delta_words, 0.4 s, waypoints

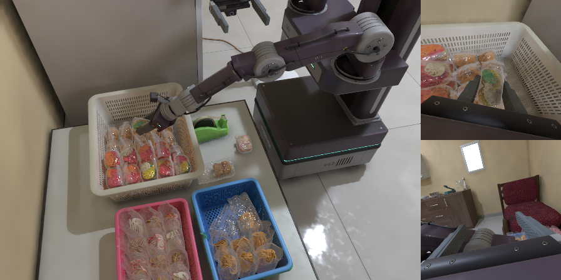R 99 517 839, 32 7 -94, -95 -1 -32, 110. L -239 914 816, -69 70 18, 26 0 97, 47. Camera 1025, 0 77 63, 100 0 0

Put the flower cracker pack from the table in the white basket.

R right 0 tipaway 0 L left 1 down 11 near 1 tipaway 0 open 26
